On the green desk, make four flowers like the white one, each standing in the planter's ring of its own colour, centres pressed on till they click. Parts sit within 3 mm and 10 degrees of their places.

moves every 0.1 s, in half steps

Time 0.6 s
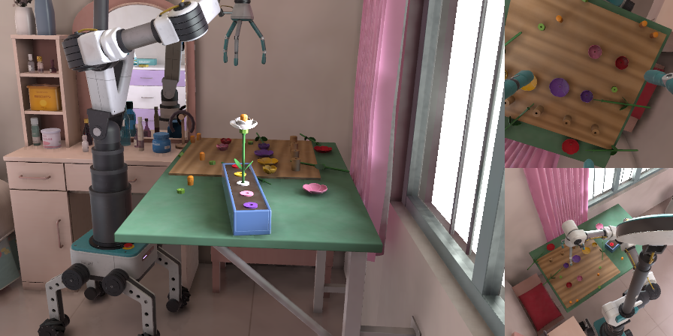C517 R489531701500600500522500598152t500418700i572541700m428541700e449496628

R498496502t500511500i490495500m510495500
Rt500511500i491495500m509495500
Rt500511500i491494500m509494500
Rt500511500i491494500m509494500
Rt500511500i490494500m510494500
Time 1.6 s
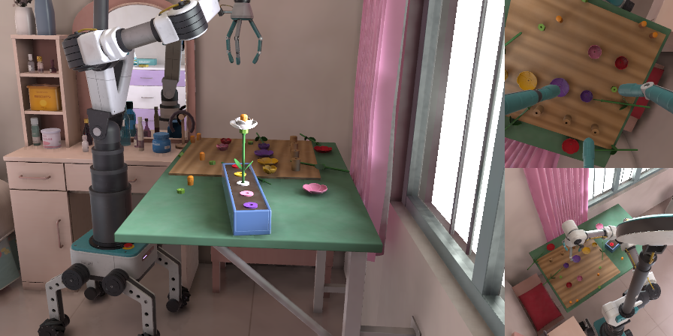C517 R489530701500600500522500598080t500454700i541523700m459523700e449495628

R498498504t500512500i489494500m511494500
Rt500512500i489494500m511494500
Rt500513500i489494500m511494500
Rt500513500i489494500m511494500
Rt500513500i489494500m511494500
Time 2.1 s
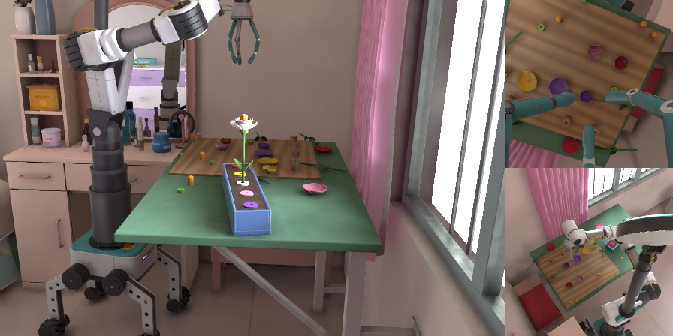C517 R489530701500600500522500598045t500473700i526515700m474515700e449495628

Rt500507500i489494500m511494500
Rt500506500i495497500m505497500
Rt500504500i495497500m505497500
R500504504500502500500t500507498i493496497m507496497
R507518508502506498500t500501500i499499500m501499500
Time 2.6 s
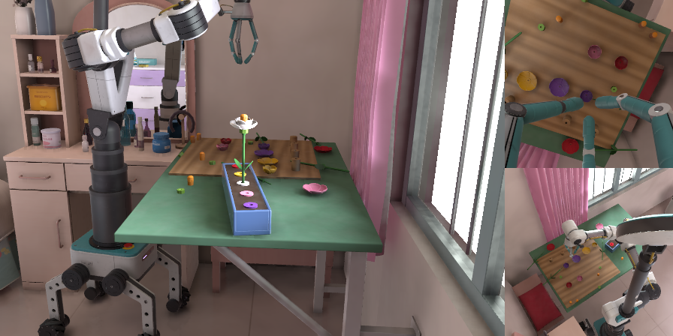C517 R489530701500600500522500597015t500487699i512507699m488507699e449495628

R515538515504510498500i499500500m501500500e510540499
R526560522508516497500t500498501i502501501m498501501e516562503
R532582530512522495500e520588503
R539604537514528495500e518606501
R539620543518532495500e516624503
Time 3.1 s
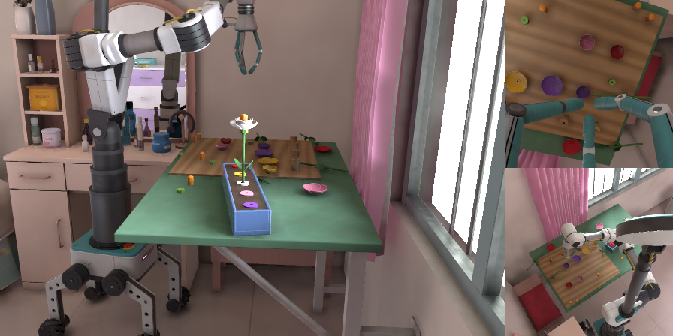C517 R494542705502600505533494594015t500486700i512507699m488507699e452507628

R538632549520536495500e513638509
R534642558524540494500e505652508
R527646562526542494500e495660510
R519646565528544494500e485664513
R511640567530544496500e475664516
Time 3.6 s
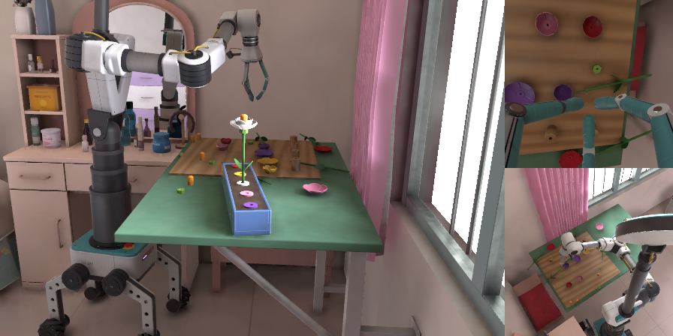C517 R502569716508598519555480581015t500486700i512507699m488507699e453535630

R503632566530544498500e465658517
R497620564530544498500e457648519
R490604559528540498500e453636519
R486588553526536500500e451622518
R485572545524532500500e453604518
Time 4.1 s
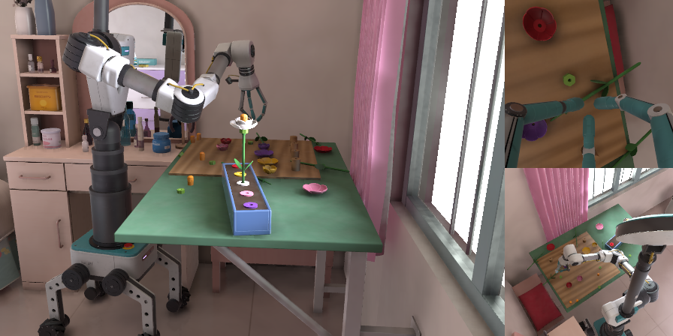C517 R502591729516593534574466558015t500486700i512507699m488507699e446562634

R487558537520526501500e457584513
R488542529516520501500e465562511
R490528521510514499500e475542508
R493514513506508500500
hold
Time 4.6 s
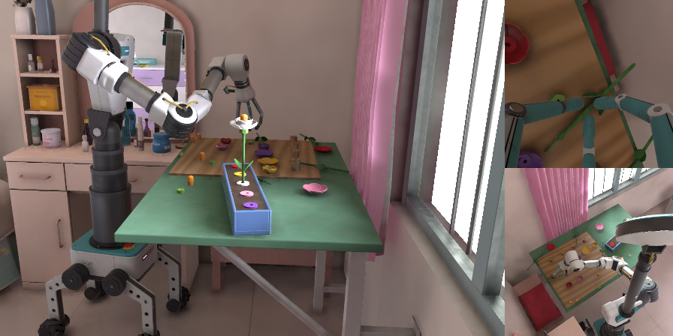C517 R501599734521589540581461544015t500486700i512507699m488507699e439574636

hold
hold
hold
R505518510502498502500
R511536517504498504500
R516554527504498506500
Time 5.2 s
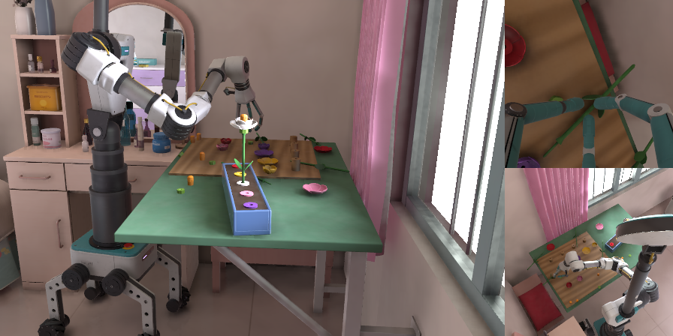C517 R501602736520588542582461543015t500486700i512507699m488507699e439576637

R518562533504498504500
R514556531
R512546525
R505530518
hold
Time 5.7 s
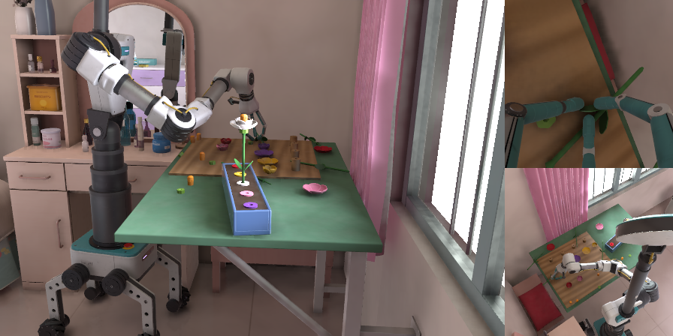C517 R504612741518588544582462543015t500486700i512507699m488507699e437578641

hold
Rt500503500i498499500m502499500
Rt500505500i496498500m503498500
Rm503498500
Rt500505500i496498500m503498500
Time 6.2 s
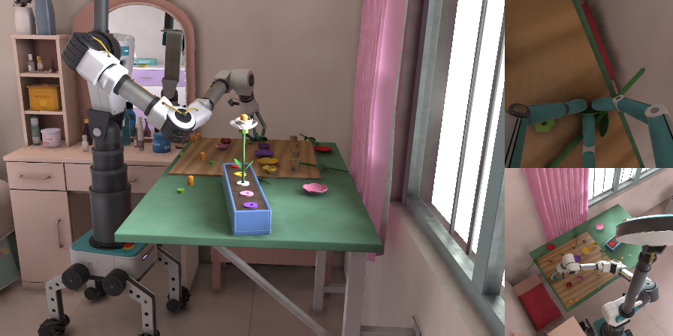C517 R504613741518588544582462543007t500491699i509505699m491505699e437579641

Rt500505500i496498500m503498500
Rt500505500i496498500m503498500
Rt500499500i496498500m499500500
Rt500499500i496497500
Rt500507497i493495497m508496497
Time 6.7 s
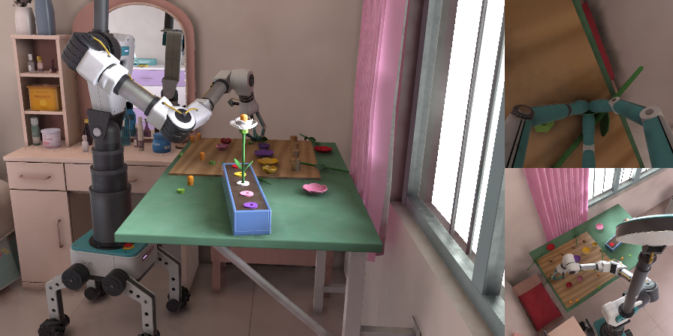C517 R504613741519588544582461543003t500493700i505503700m491505699e437579641

Rt500514495i486492493m516491494
Rt500519492i480489489m522488490
Rt500517493
hold
hold
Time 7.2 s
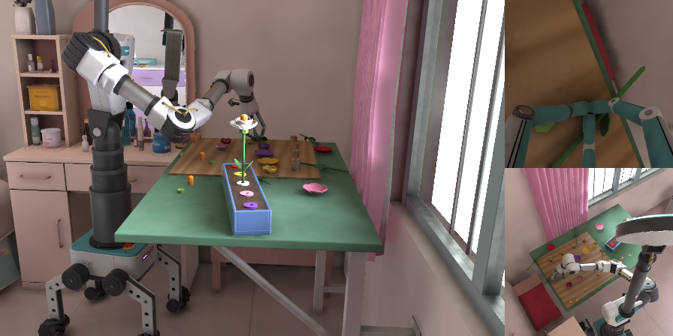C517 R504613741519588544582462543000t500496699i504503699m494504699e437579641

R500478502
R500456498
R503420484496500498500
R507396463492498495500
R511386431481498491500
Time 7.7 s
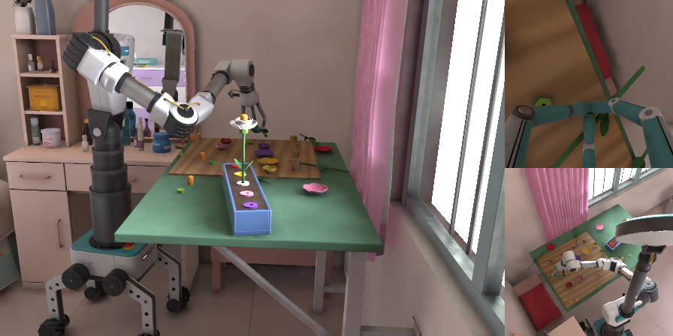C517 R505601738520589542581461544000t500496699i504503699m494504699e440575640

R513390399473496486500
R511402375467496482500
R510416359462494481500e520426416
R509428351460494481500e516406397
R507438347458494481500e511382379
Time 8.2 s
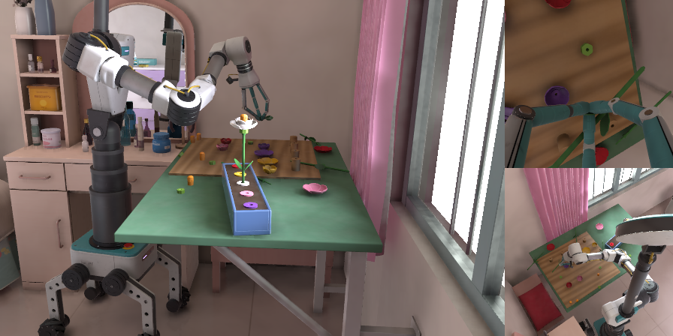C517 R508585712530593523575463555000t500496699i504503699m494504699e445561628

R506446343456494481500e501374374
R502454339454494481500e489378378
R502460339455494483500e478398389
R500464340455494483500e468398396
R498466338455494483500e459414401
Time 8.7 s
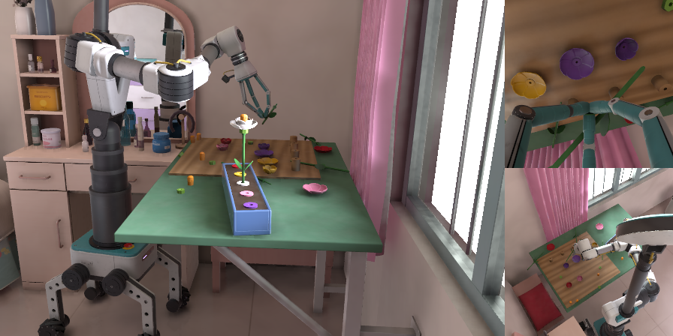C517 R510577679541591497568472567000t500496699i504503699m494504699e443540605

R496470338455496483500e451432407
R494474338453496483500e445454414
R494478338453496483500e442468418
R492482336453496485500e436476421
R488484336453496485500e430482421
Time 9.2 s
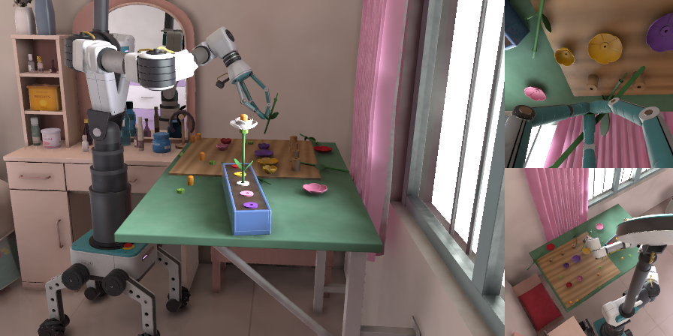C517 R510572645551581472564486576000t500496699i504503699m494504699e432529588

R484488337451496486500e424488421
R482490337451496486500e418492424
R478492335451498486500e412496426
R472496336451498488500e404500427
R464500338451498488500e399506431
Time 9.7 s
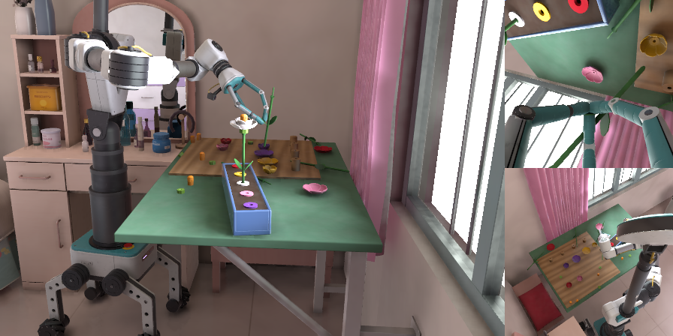C517 R506569612559564450561505579000t500496699i504503699m494504699e417528573

R456506341451500488500e391510432
R444512346451500488500
R431518357453500489500
R417522384461500491500
R412524416469500492500
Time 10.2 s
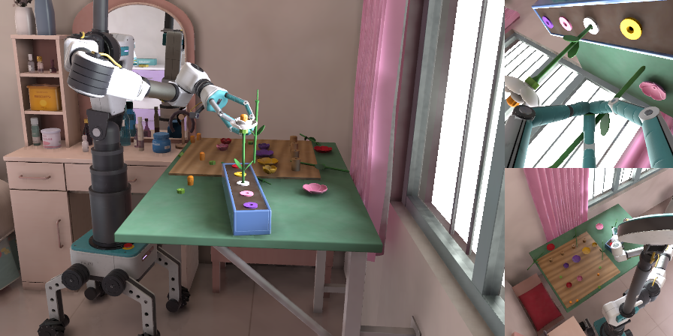C517 R495571583563542435562524575000t500496699i504503699m494504699e395530561

R420522450
R436516477
R459508493494502498500
hold
hold
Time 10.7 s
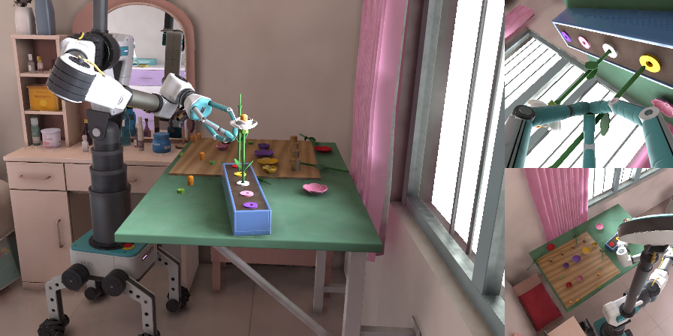C517 R485574578563537432563528573000t500496699i504503699m494504699e384533558

hold
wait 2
R500502504
R502506506500500498500
R504510506
R502510506
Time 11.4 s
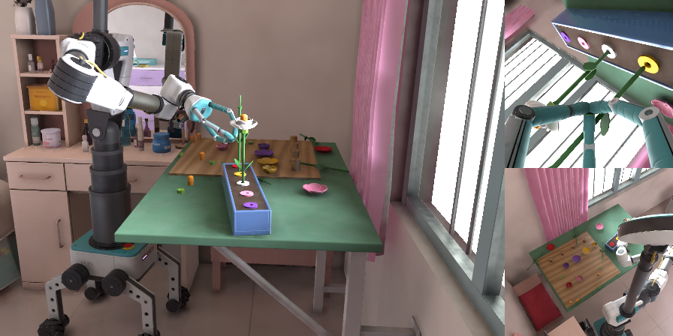C517 R485575578563536431563527573000t500496699i504503699m494504699e385534558

R500512504
R498512504
R498514504
R498514502
R500514502
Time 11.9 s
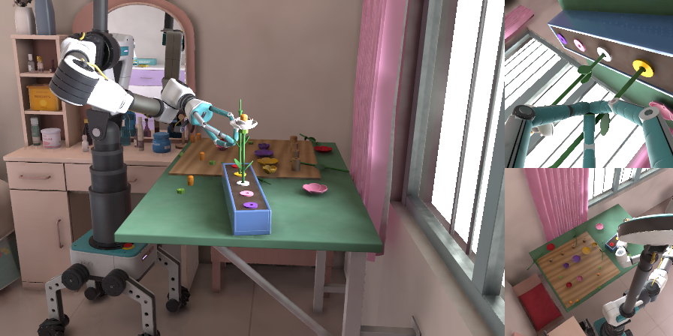C517 R486578578563536431563527573000t500496699i504503699m494504699e385535558

R498512502
R498512504
R498512504
R498512502
R498514502
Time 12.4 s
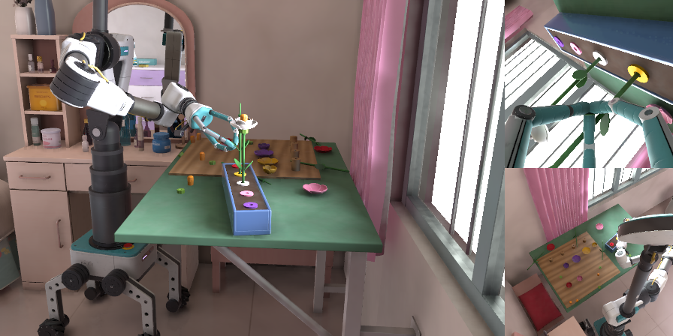C517 R486581579563536431563527573000t500496699i504503699m494504699e386536559

R498514502
R498512502
R498512502
R498512502
R498514504
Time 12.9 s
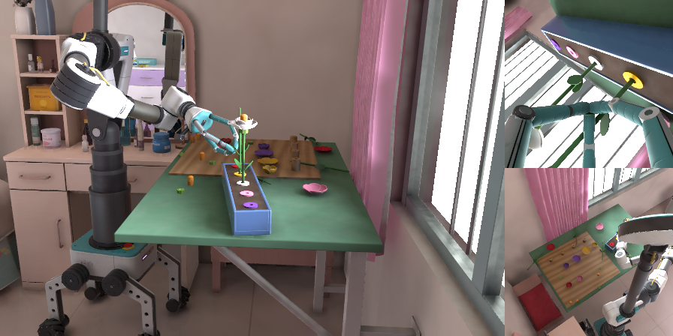C517 R486584578563536431563527573000t500496699i504503699m494504699e386537559

R498514504
R498514502
R498512502
R498512502
R498512502
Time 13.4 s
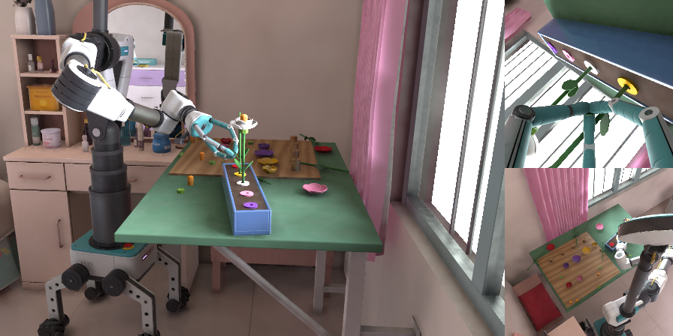C517 R486587578563536431563527573000t500496699i504503699m494504699e386539559

R498514502
R498514502
R498514504
R500512504
R498496502
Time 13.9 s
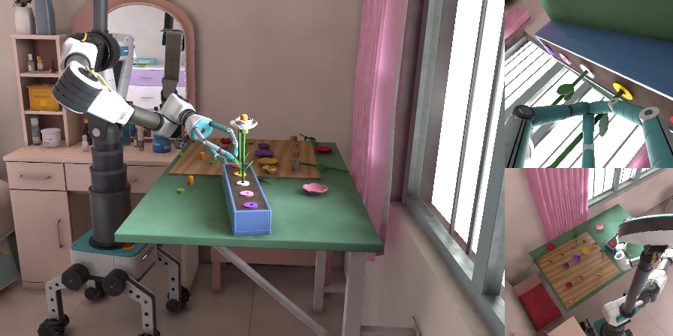C517 R486589579563536431563527573000t500496699i503503699m493503699e387540560

hold
Ri482489491
R500496502
hold
hold
hold
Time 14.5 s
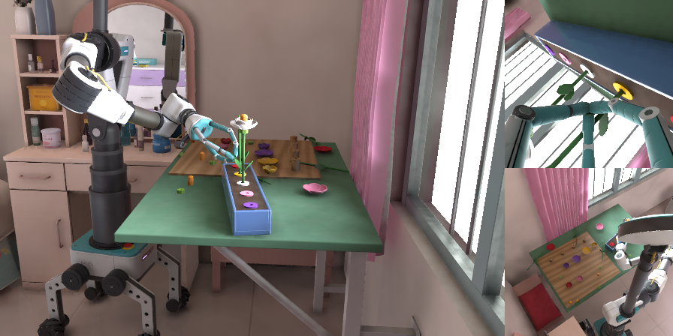C517 R486589579563536431563527573000t500496699i504503699m493503699e386540560

R498496502498498502500t500512495i486491492m517491492
Rt500502498i496497497m507497497
Rt500492500i506503500m497502500
Rt500490501i508504501m495504501
Rt500491501m495504501
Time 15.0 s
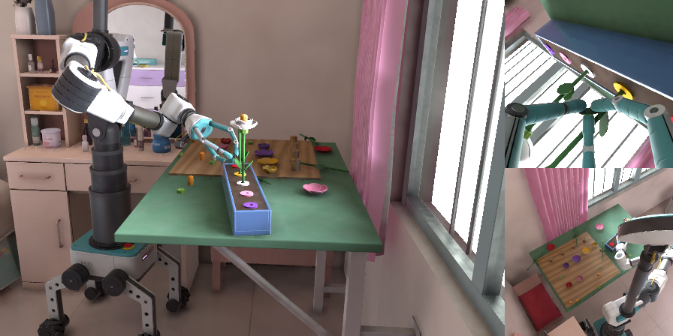C517 R486589579564536432562528573011t500488699i510506699m490506699e386540559

hold
Rt500499500m499501500
hold
R496496504
R485492517
R472488532
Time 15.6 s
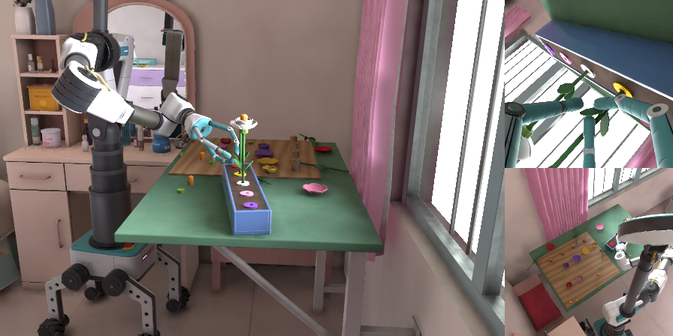C517 R485589579564536432562528573015t500486699i512507699m488507699e386540559

R467486545504502500500
R470484550514506499500
R486484557534516499500
R505482562556528498500
R523482568574540501500e560488520
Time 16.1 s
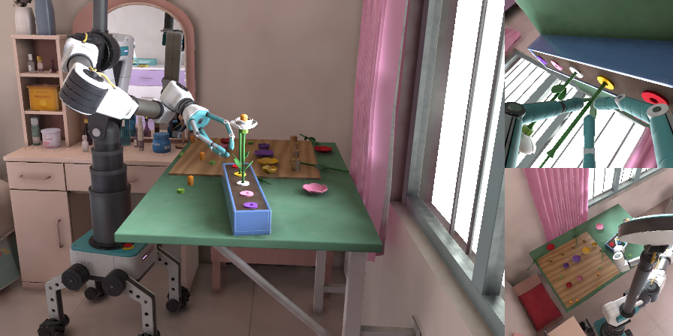C517 R481587589558548434569514571015t500486699i512507699m488507699e390541561

R535482572586552502500e570482525
R544484573588562503500e579482532
R548486575587570508500e581480534
R548492575583576512500e585460540
R549494573577582516500e585432540
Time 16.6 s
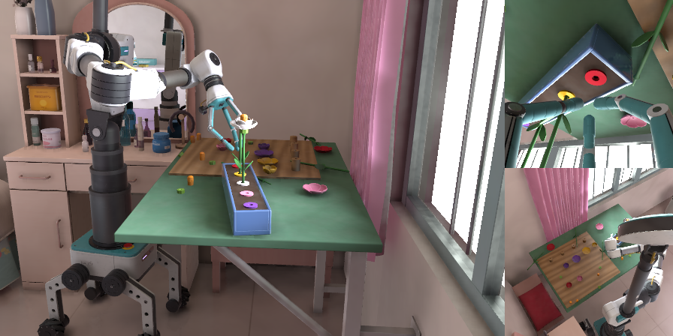C517 R489588603531582452593485535015t500486699i512507699m488508699e406537567

R549498573572586521500e583418544
R551504570564590525500e584424552
R551512570556594530500e585452562
R549522569549594535500e583464570
R545536565541586535500e582484574
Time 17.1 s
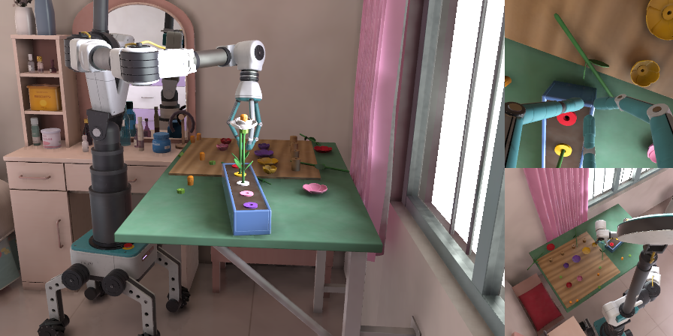C517 R496591618493598481596501471015t500486699i512507699m488508699e423525578

R536546557531574534500
R523550544520552525500
R512548531511532517500
R503534518
hold
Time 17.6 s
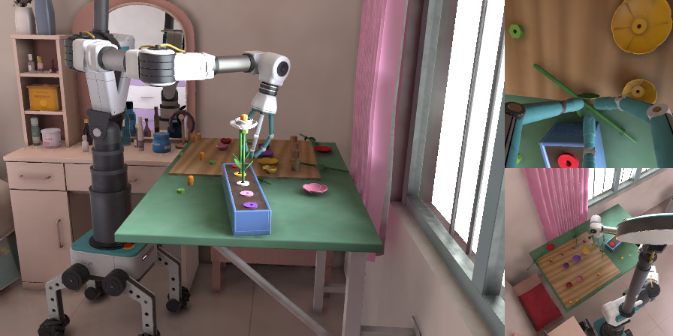C517 R499600626476597497582519446015t500486699i512507699m488508699e433527588

hold
R498500504
hold
hold
R492512503501502492500
R488528501501504486500
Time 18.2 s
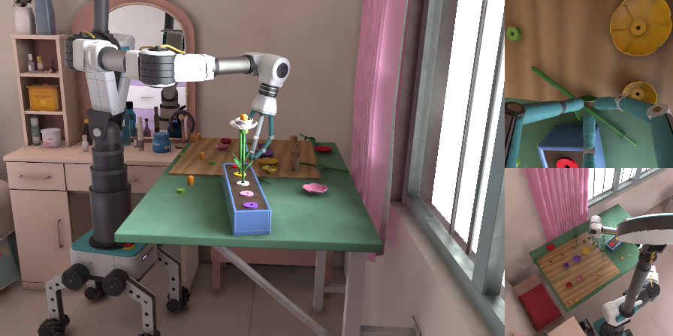C517 R499602626477597498582518445015t500486699i512507699m488508699e433528588

R482544499501506484500
R484550499501504486500
R486548501
R490540503
R494524502
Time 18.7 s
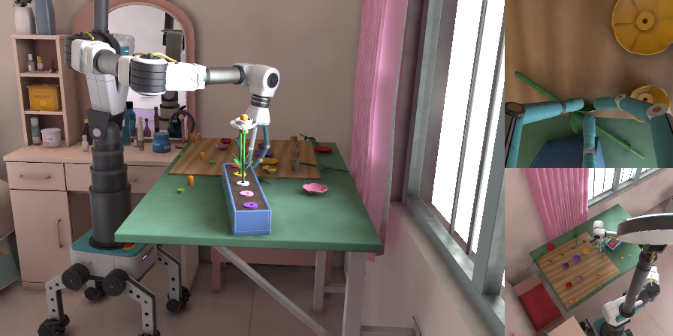C517 R497611626484599499582512444015t500486699i512507699m488508699e428532583

hold
R496504502
Rt500502500i498499500m502498500
Rt500504500i496497500m504497500
hold
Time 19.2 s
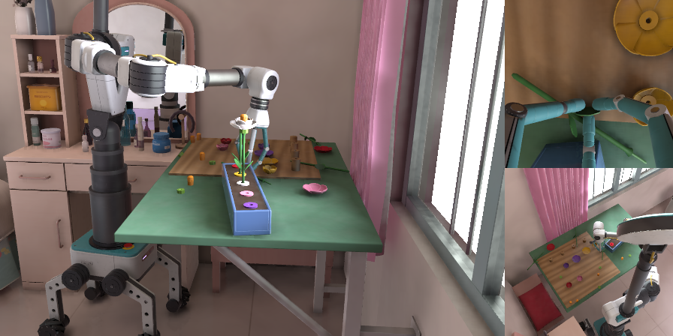C517 R497612626484599499582512444011t500488699i510506700m489506699e427533583

Rt500504500i496497500m504498500
Rt500504500i496498500m504498500
Rt500504500i495498500m504498500
Rt500504501i495498500m501500500
Rt500499500i498500499m502499499
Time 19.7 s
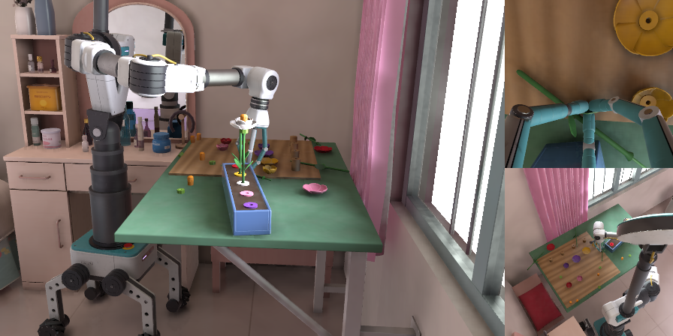C517 R497612626484599499582512444002t500493700i506503700m492505700e427533583

Rt500505498i491496496m510494496
Rt500511495i484491492m517490492
Rt500516493i479488489m522488489
hold
Rm521488490
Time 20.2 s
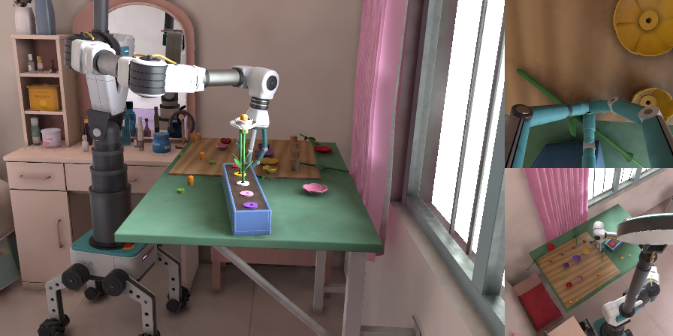C517 R497612626484599499582512444000t500495698i504502699m494503699e427533583

hold
hold
R500478502
R500454502e500478498
R502412504e502456498
R503380508500500498500e506442500
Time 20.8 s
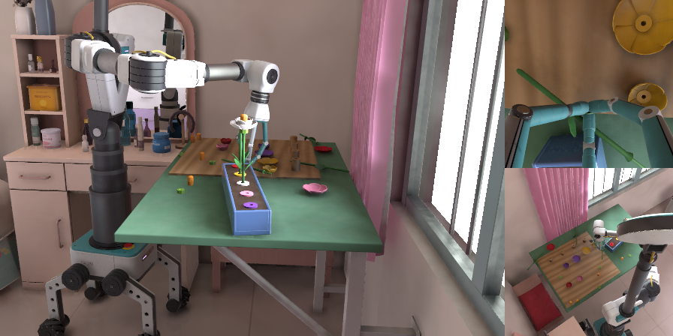C517 R497605626485599499582512444000t500495698i504502699m494503699e427531583

R511350517e511432507
R518338527502500496500e517428517
R531332540501500492500e526416530
R540332551501500490500e527400540
R549338563501500486500e536402553
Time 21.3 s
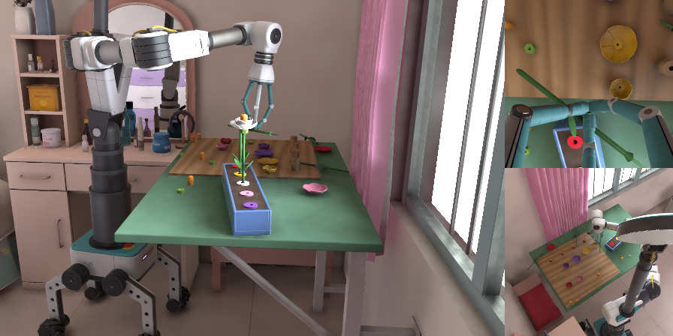C517 R503575632489599500582509444000t500495698i504502699m494503699e431516586

R555342568501500486500e535400564
R555346570501500486500e531400570
R553346566501500486500e528400574
R542356555499500488500e519408571
R531370542499500490500e507410562
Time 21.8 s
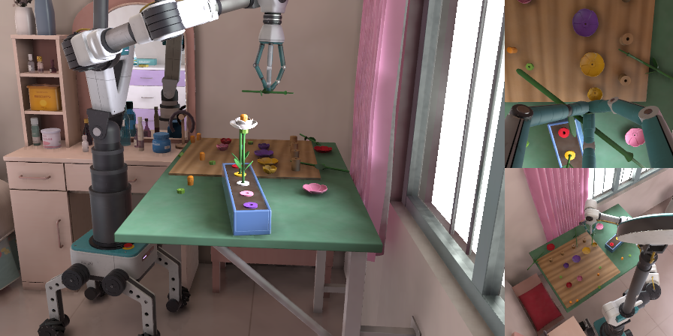C517 R514546644498600500583502444000t500495698i504502699m494503699e436496599

R518396527e500428548
R509422513
R502450506
R498474504500500498500
hold
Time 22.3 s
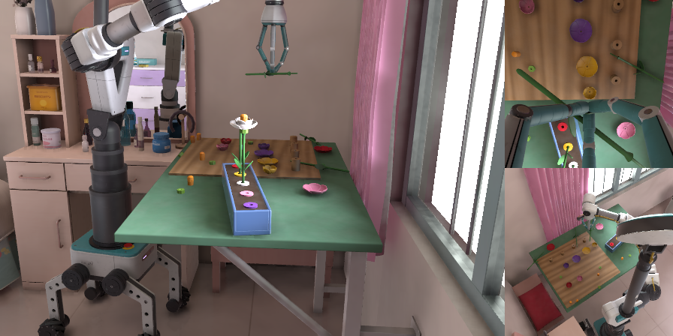C517 R516534646500600500583500444000t500495698i504502699m494503699e437486605

hold
hold
hold
B500500501
R498498502 B498497507
B493492519
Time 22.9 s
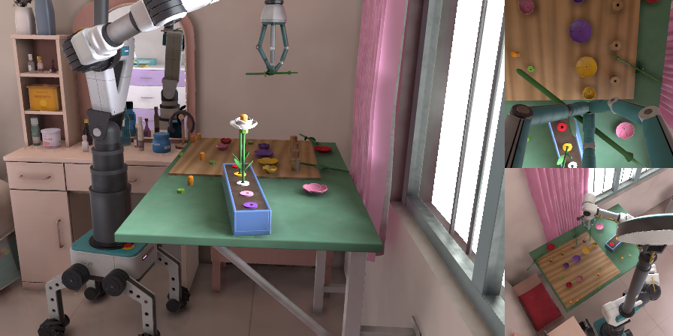C517 R516534647500600500583500444000t500495698i504502699m494503699e437486605

B488486533
B484480547
B481474558
B478470568
B476468574
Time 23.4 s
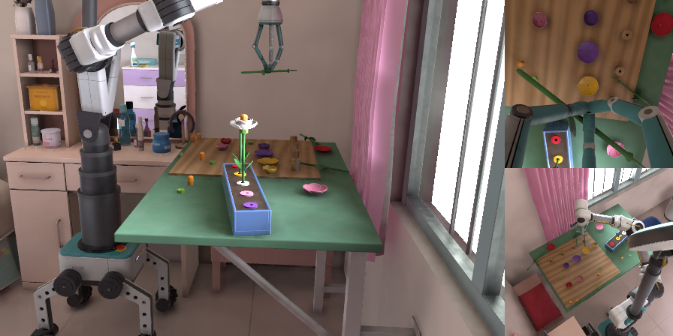C517 R514534663500600500590500457000t500495698i504502699m494503699e442486611

B475466578
B475466579
B476467577
B477469572
B479472565
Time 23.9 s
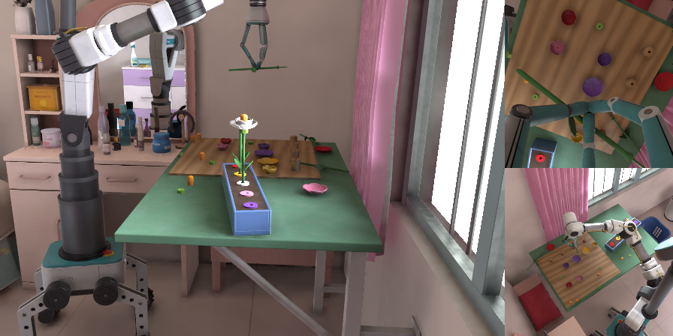C517 R502534694500600500599500486000t500495698i504502699m494503699e449486622

B482476555
B486482543
B490488530
B495494515
hold
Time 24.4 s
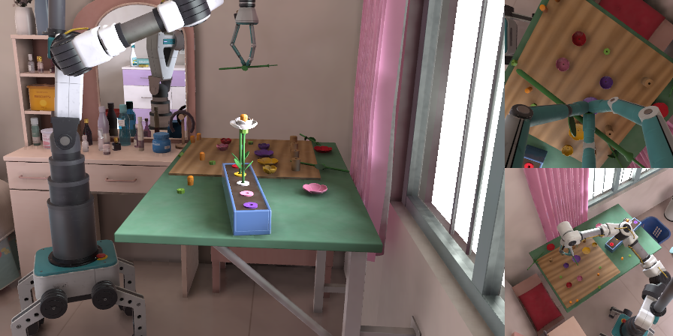C517 R494534707500600500600500500000t500495698i504502699m494503699e451486629

hold
hold
hold
hold
R507482489
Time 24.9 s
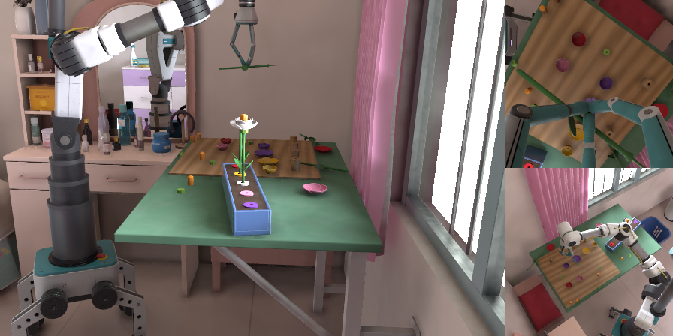C517 R494534707500600500600500500000t500495698i504502699m494503699e451486629

R518466479502498498500e494482494
R534440449504496496500e484464471
R544426417507492491500e484460441
R549418382513490485500
R550424356517486481500
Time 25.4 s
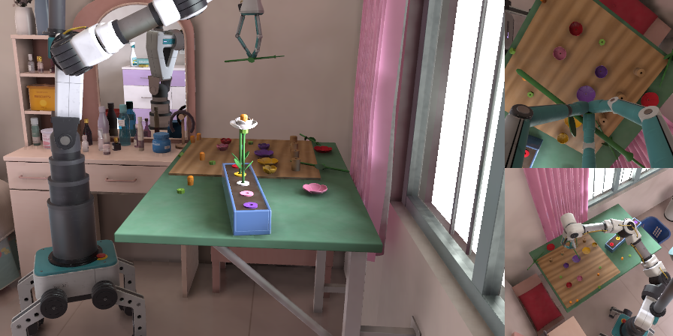C517 R500524697504600503600496503000t500495698i504502699m494503699e448480621

R544434338518484477500
R537444329518480475500e473520330
R531456323518480473500e463532324
R527462322518480471500e453542327
R521472320518480469500e443558328
